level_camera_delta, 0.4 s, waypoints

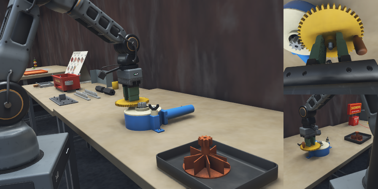R -53 191 928, 0 100 0, -51 0 86, 24. Base. Camera 279, -2 20 98, 100 8 0

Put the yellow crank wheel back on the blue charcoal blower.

R500500500500500500514 B500500500
